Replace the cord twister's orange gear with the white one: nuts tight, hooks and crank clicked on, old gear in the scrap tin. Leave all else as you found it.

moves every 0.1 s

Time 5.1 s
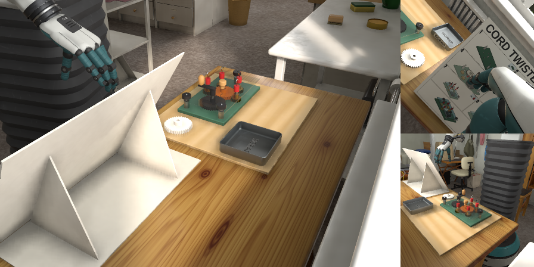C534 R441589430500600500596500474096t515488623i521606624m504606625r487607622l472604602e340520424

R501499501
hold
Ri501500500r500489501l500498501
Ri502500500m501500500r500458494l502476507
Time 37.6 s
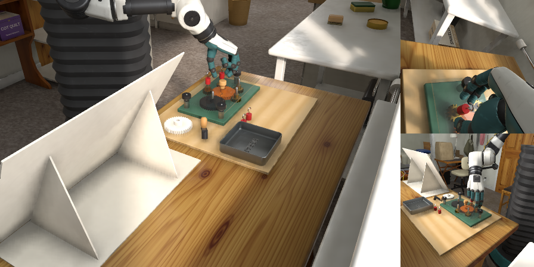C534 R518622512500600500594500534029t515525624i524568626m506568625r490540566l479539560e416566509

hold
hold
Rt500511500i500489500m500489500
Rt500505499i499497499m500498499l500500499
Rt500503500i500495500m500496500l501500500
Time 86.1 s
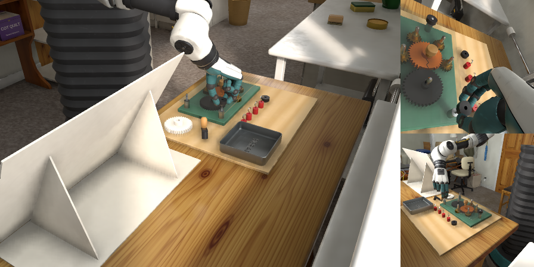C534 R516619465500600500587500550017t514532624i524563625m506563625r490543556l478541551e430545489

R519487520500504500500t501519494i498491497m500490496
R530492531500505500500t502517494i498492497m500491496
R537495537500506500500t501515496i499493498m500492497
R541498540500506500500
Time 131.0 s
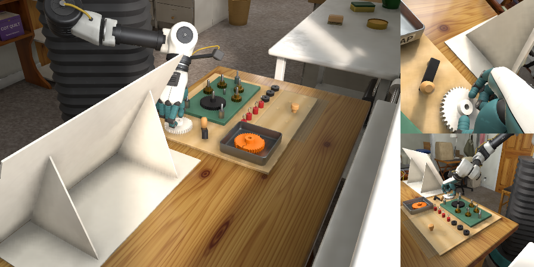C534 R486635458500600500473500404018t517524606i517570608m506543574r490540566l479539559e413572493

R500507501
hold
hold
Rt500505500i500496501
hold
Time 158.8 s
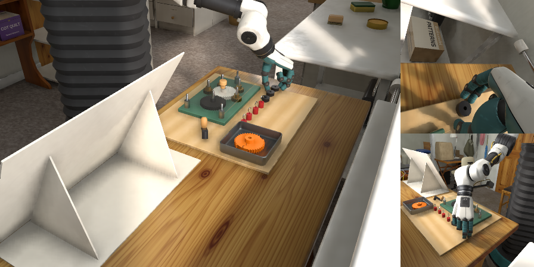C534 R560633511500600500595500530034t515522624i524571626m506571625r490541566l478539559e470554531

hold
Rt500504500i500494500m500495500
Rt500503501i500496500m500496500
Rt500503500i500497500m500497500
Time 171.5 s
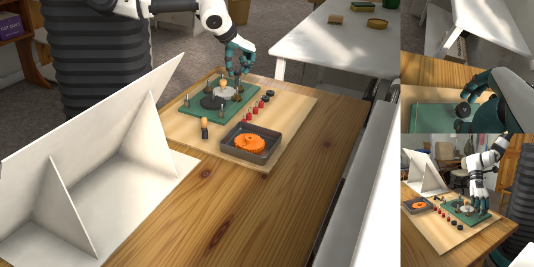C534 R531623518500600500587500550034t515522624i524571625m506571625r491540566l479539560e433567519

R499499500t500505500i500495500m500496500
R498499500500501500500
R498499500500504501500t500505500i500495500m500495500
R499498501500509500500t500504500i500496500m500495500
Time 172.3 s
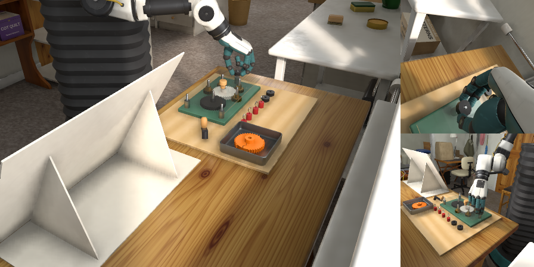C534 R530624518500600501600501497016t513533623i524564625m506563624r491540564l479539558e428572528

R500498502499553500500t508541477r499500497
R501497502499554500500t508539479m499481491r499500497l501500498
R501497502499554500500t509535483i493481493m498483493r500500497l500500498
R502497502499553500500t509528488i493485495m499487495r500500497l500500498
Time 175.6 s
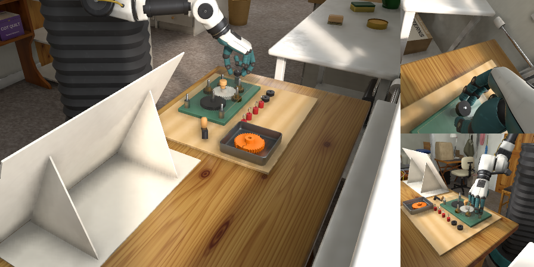C534 R530623518500600500600500496024t515527624i524565626m506566625r490540566l479539559e427573530

R500498501500507500500t500504500
R499499502500518500500t500502499i499496499m500498499
R499499502500531500500t501512496i499491497m500494497r500501498l500500498
R499499502500540500500t502521492i498487495m499489495r500500497
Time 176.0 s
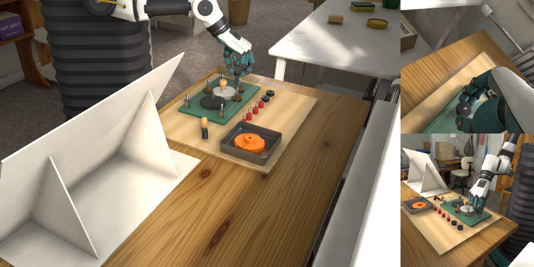C534 R530623518500600500596500472019t515530624i524563626m506564625r490540566l479539559e428574536

R500499501499545500500t503526490i497484494m499486494r500500497l501500497
R500498501499545500500t505528489i497483494m499485493r500500497
R500498500499544500500t505529488r500500497l501500498
R500498500500538500500t506526490i497485495m500487494r500500497l500500498
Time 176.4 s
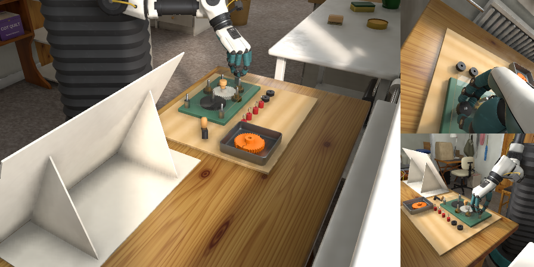C534 R531624518500600500563500422016t513531623i525561625m506563624r490540562l479539556e435575549

R499498500500531501500t506522492i497488496m500490496r500500497l500500498
R499498500500519501500t507517495i497491497m500492497r500500497l500500498
R499498500499508500500t508511497i497494498m500495498r500501497l500501498
Rt508508498i498496498m500496498l500501498
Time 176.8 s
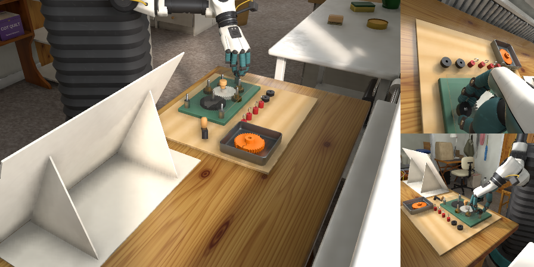C534 R531623518500600500537500407017t511530624i525561625m506563625r491540558l479540553e441573553

Rt508505499i498497499m500498499
Rr499501499l500501499
R500499502500505500500t506511497i498493498m499496499r499502499
R500499502500517500500t506518494i498489496m499493497
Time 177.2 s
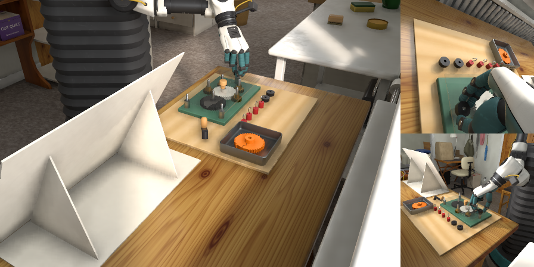C534 R530623518500600500535499406018t514529624i524563626m506562624r490542557l478541552e442573553

R501499502500526500500t507520493i498488496m500493497
R501499501500527500500t508521493i498487496m500492497
R500498501500521500500t510522492i498487495m500491496
R500498501500511500500r500501499
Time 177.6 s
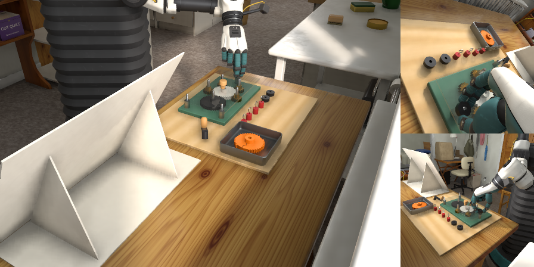C534 R531623518500600500503500400017t511531623i524561625m506562624r490542556l478541551e450570555

Rt512519494i498489496m499492497l500501499
Rt512517495i497490497
Rm499493498
R500498501500501500500t510513496i498492497m500495498
Rt504505499i500497499m500498499
Rt500499500i501500500m500501500
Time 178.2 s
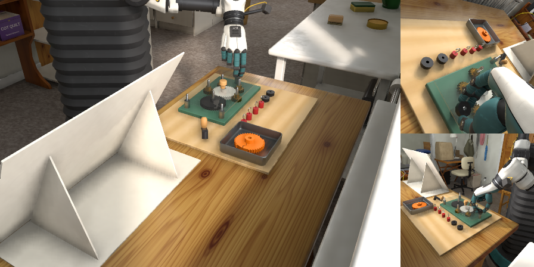C534 R531623518500600500500500400018t511530623i525562625m506563625r490543556l478542551e451570555

Rt500497500i500503500m500503500
R500497501500500500500t501495500i500505500m500504500
R501488500500496500500t503493501i499509500m500507500r500499502l501498502
R503478498500491500500t503495501i499507500r500498506l501497504
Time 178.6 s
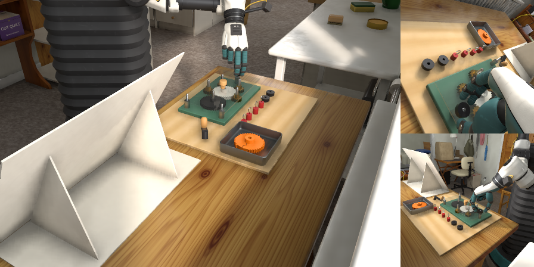C534 R531621518500600500503500400031t512524624i524569625m506569625r490542557l478541552e451570555

R511479492500487500500t503497501r500498504l500498504
R521488486500484500500i500501500r500497504l500499503
R529496481500482500500m501500500r500498504l500501504
R531498480500482500500
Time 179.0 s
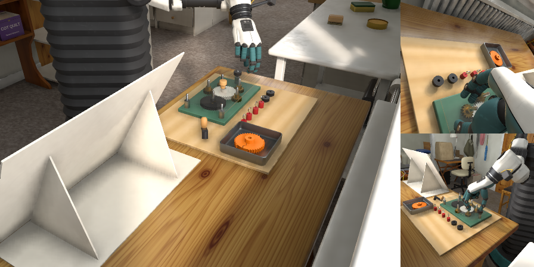C534 R540617512500600500526500403035t514522625i524572625m506571625r490539563l478540557e453569551

R530498481500482500500l500500503
R530498481500482500500r500501502
R526503483500484499500
R523508485500486499500
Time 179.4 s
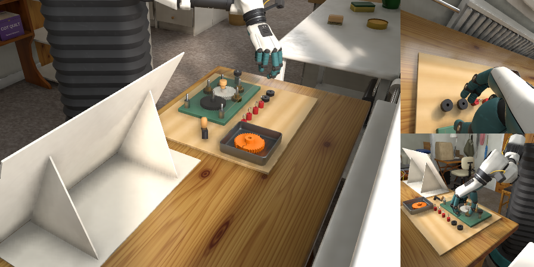C534 R552618505499600500547501412035t514522625i524572625m507571625r490540565l478540559e461564544

R514514491500491499500l501499501
R506517496500494499500r500500501
R500514500500484499500
R499505501500470499500
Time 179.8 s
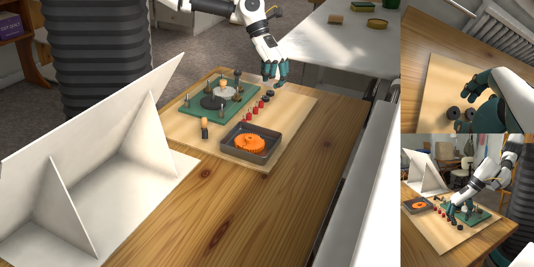C534 R555624503500600500563501423035t514522625i524572625m507571625r490540566l479539560e463562542

R498499501500460500500
R499497501500457500500
R499497500500458499500
R500498501500458499500
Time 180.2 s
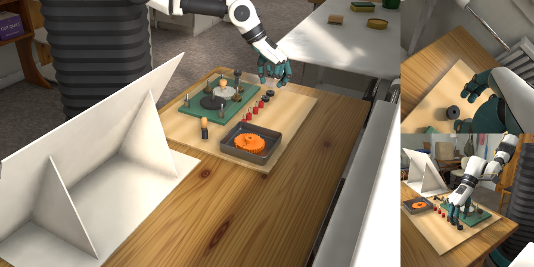C534 R555624502500600500595500470035t514522625i524572625m507571625r490540566l479539560e456564534

R499498501500458500500
R500497501501459500500
R499497501501465500500
R499497502501473499500
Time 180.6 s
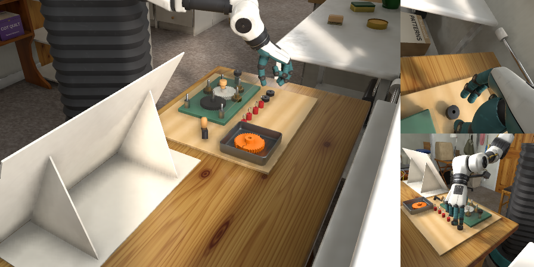C534 R555624502500600499598501521035t514522625i524572625m507571625r490540566l479539560e459559525

R498498502501485500500
R499497501500494500500
hold
hold
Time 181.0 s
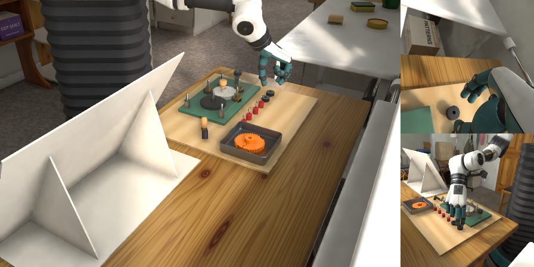C534 R555624503500600499595500530035t514522625i524572625m507571625r490540566l479539560e461557524

hold
hold
R498510501
R498520501
R498523502501499500500
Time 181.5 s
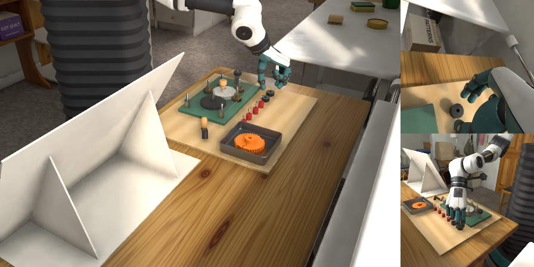C534 R555629503499600500595501530035t514522625i524572625m507571625r490540566l479539560e463556525

R500515501
R499507501
hold
hold
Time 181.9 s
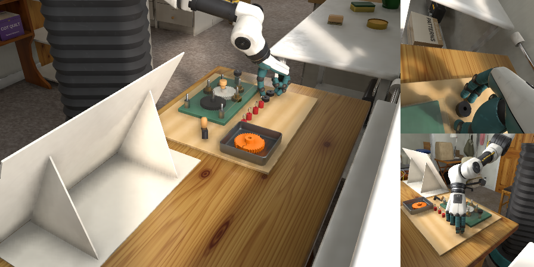C534 R555633503500600501595500531035t514522625i524572625m507571625r490540566l479539560e467554525

R498498501
hold
Rt501506500i500495500m500496501
hold
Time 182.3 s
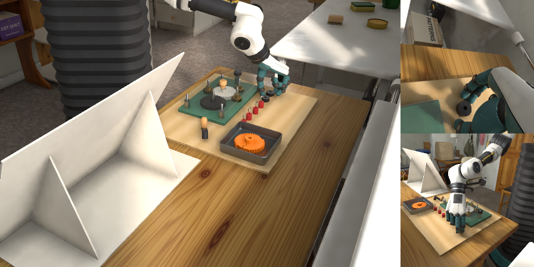C534 R555633503500600500595500531031t515524625i524569625m507569625r490540566l479539560e467554525

Rt501506500i500495500m500495500
Rt500506500i500495500m500494500
Rt502521493i499490497m499489496r500500498l500501498
Rt505541480i497479492m499480490r500500497l500500497
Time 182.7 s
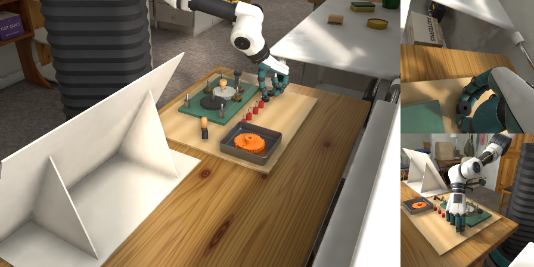C534 R555633503500600500595500531017t515532624i524564625m506563625r490540565l479539559e467554525

Rt504534484i497483493m499484492r500500497l501500497
Rt503529487i497483494m499485493r500500497l501501497
R499492501t502527489m499486494r500500497l501501497
R499482501t502524491i497486496m499488495r500500497
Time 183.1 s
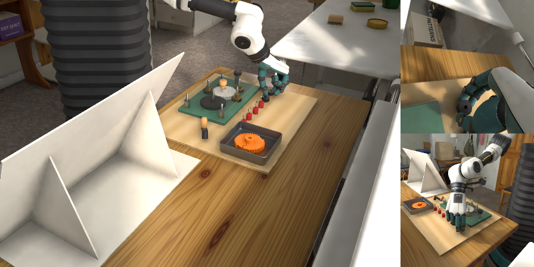C534 R555632503500600501595500531016t516533624i525564625m506563625r490540561l479540555e466554525

R498468499499498500500t501519493i498489497m500490496r500500497l500500498
R494455497499496500500t501514495i498491497m500493497r500500497l500500498
R485457488500495500500t500510497i499493498m500495498l500500498
R471473475501494500500t500507498i498495499m500496499r500501498l500501498
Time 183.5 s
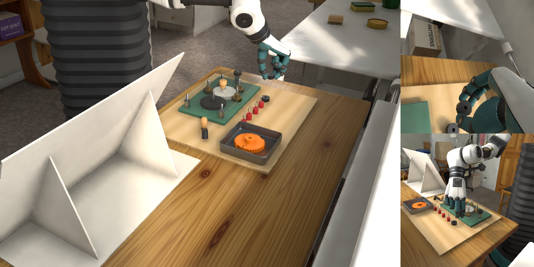C534 R551617499500600500593500536018t515531624i524564625m506563625r491540558l479540552e458557520

R460490464501494500500t500510497i498493498m500495498
R456497459500495500500t501515495i498491497m500493497
R455498459500495500500t501517495i499490497m500492497r499501499l500501499
R456498460501495500500t502520493i499489496m500491496
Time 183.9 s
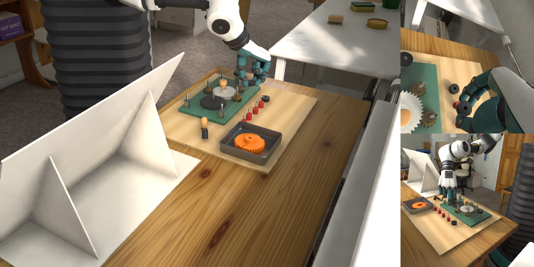C534 R534616483500600500590500543017t515531624i524564625m506563625r490541557l478541551e443554504

R456498461501495500500t502522492i498488496m500490496r499502499
R456498460500495500500
R462500465500495500500
R471505474t502521493
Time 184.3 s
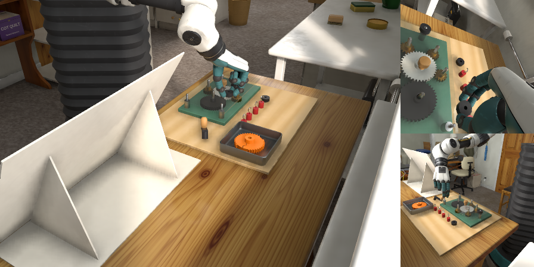C534 R519617468501600500587499549017t515531624i524563625m506563625r490542556l478542551e432545491

R483507486500498501500
R492504495500499501500t502519494i498489497m499492497
R498499500t501518494i498490497
Rt501517494i498491497m500493497
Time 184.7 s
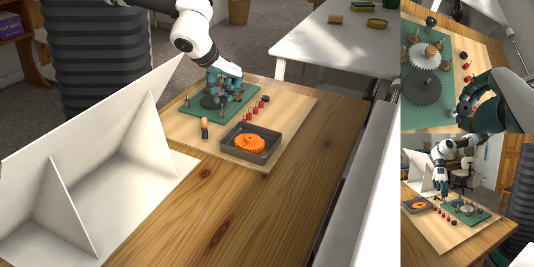C534 R515619465500600500587500550017t515531624i524564625m505563625r490543556l478542551e431544490

Rt501515495
Rt501513496i499492497m501494498
R500499502t501515495i499491497
R499500502t502518494i498490497m500492497
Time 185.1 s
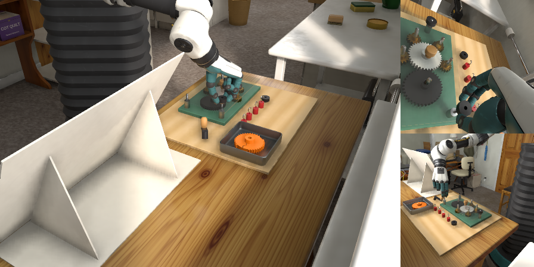C534 R515619465500600500587500550017t515531624i524563625m507563625r490542556l478542551e431544490

R499502502t502519494
R499503501i498489497
R500503502
R500503501
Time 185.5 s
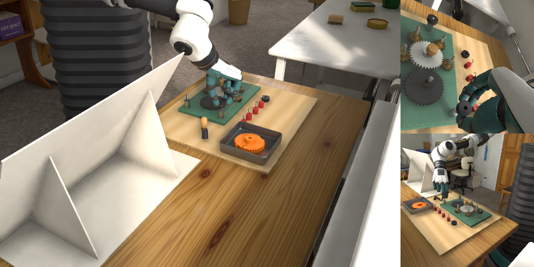C534 R515621465500600500587500550017t515531624i524563625m507563625r490543556l478542551e432545491

R500502501t502517495i498490497
Rt502516495i498491497m499493497
Rt501514495
Rt501513496i498492497m500494498
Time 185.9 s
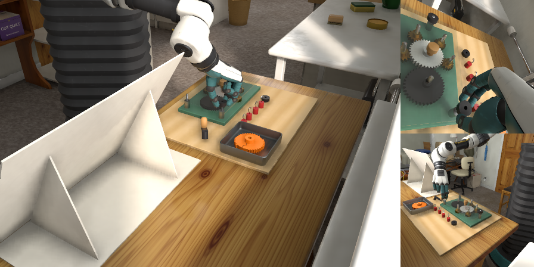C534 R516621465500600500587500550017t515531624i524563625m506563625r490543556l478542551e433545491

hold
R499500501500501500500t502518494i498490497m500493497
R499503501500503500500t502520493i498489496m500491496
R499504502500507500500t502521493i498488496
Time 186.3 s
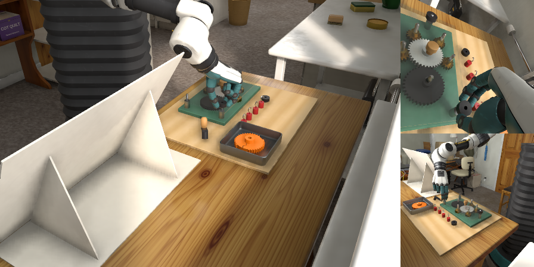C534 R515623465500600501588500547017t515531624i524563625m506563625r490543556l478542551e433546492

R499502502499511500500
R499499501499516500500t502522492m499490496
R499499501500520500500m499491496
R499499501500524500500t503521493
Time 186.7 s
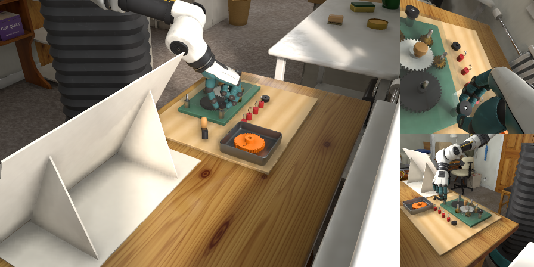C534 R515623465500600500597500526017t514532624i524563625m506563624r490543556l478542551e427547491

R500499501500526500500
R500499501499527500500t503519494m500491497
R500499501500527500500
R500499502500528500500t502518494i498489497m500493497
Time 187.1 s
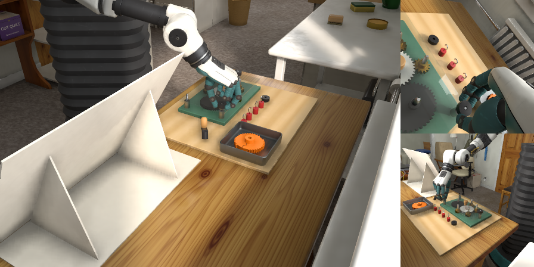C534 R515623465500600500599500488017t515531624i524563625m506562625r490543556l478542551e420550493

R500499502500527500500t502517494i498490497m500493497
R500499502499521500500t502516495i498491497m500494498
Rt502514496
R500499501500503500500
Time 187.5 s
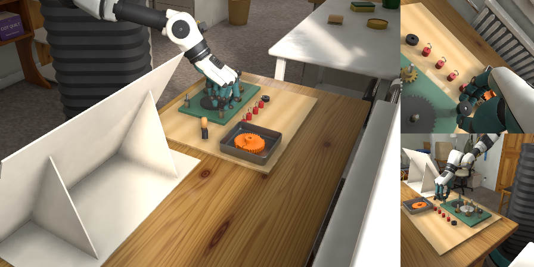C534 R515623465500600500594500466017t514531624i524563625m506563625r490543556l478542551e418554497

hold
Rt503514496i498492498
Rt502511497i499494498m500496498
Rt501504499i500498499m500499499
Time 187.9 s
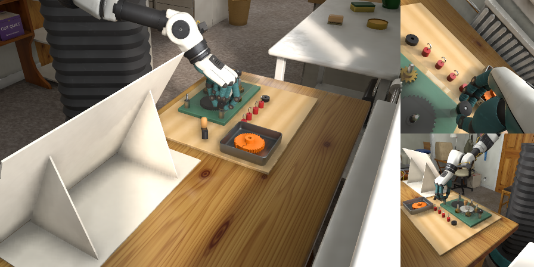C534 R515623465500600500594500466018t514531624i524563625m506563625r490543556l478542551e418554497

R499499501500501500500t500499500i500501500m500501500
Rt500497500i500503500m500503500
R500499501500500500500t500495500i500505500m500505500
R505499503t500493500i500507500m500507500r500500503l500498504
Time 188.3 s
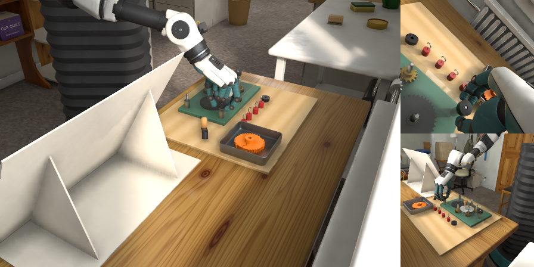C534 R515623465500600500594500465026t514527624i524568625m506567625r490543556l478542551e418554497

R511499505r500499504l500499503
R515499506t501497500i500501500m501502500r500498507l501498506
R517499505l501499504
R518498501t501502500r500501503l500500503
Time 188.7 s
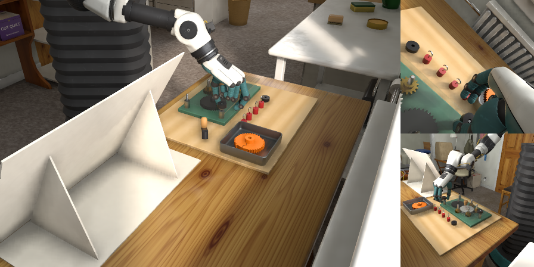C534 R521624467500600501594500465037t515519625i524571625m507571625r490541563l479539557e423557501

R518498495r500500502l500500502
R513498487t500506500r500500502
R507498481t498507499
R496498480t496506499r500499501l501500501
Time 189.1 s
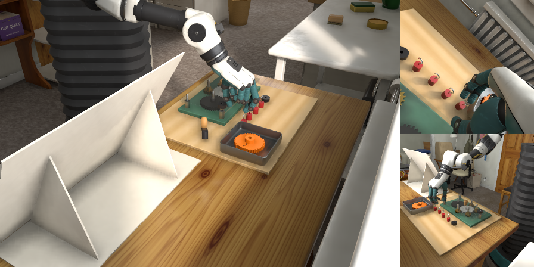C534 R526623462500600501594500465030t520526624i524570625m507571625r490541565l478539559e431557502

R486499483t493502499
R478499493t493499500
R477499503t494495501
R483498514t498494501
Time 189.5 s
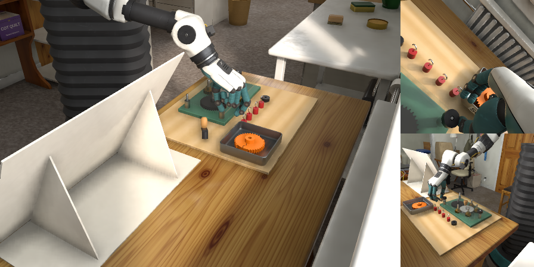C534 R519624460500600500594500465029t511527624i524570625m507571625r490540566l479539559e425554498

R492499520t501493501
R504498521
R513499517t505497501
R520498508500500500500t506501501
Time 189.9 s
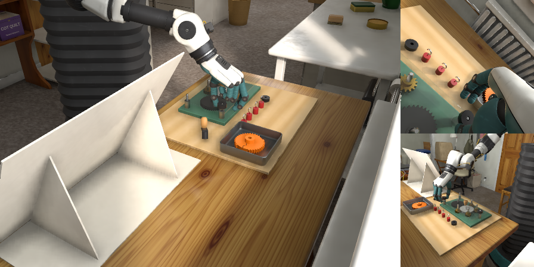C534 R520624467500600500594500465040t511516625i524570625m507571625r490540566l479539559e423556500

R521498498t506504500
R517498488t504508499
R509498481t501511499
R497498480t497510499
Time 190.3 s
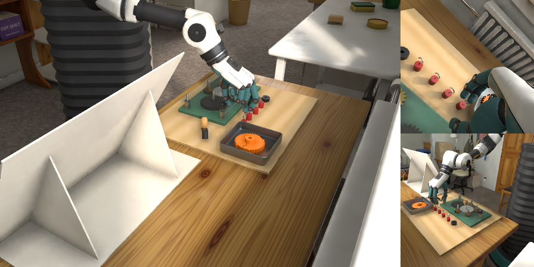C534 R526623462500600500594500465032t522524624i524570625m507571625r490540566l479539559e431557503

R486498483t493506499
R479499492t492501500
R477500502t492496500
R482500513t495492501
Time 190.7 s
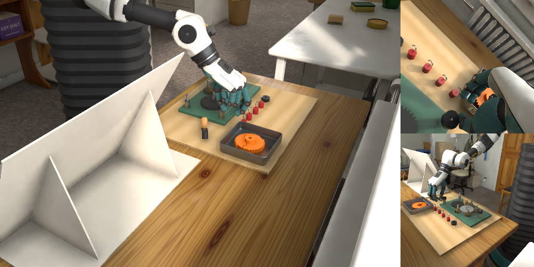C534 R519623460500600500594500465024t512532622i524570625m507571625r490540566l479539559e426554498

R491500520t499489502
R503499521t502489502
R513499519t506492502
R520498509t508497501
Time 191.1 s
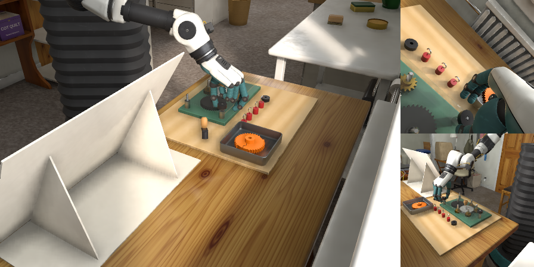C534 R520624467500600500594500465040t511516625i524570625m507571625r490540566l479539559e423556500

R521498499t508503500
R516498488t505507499
R508498481t501508499
R496498480t498508499
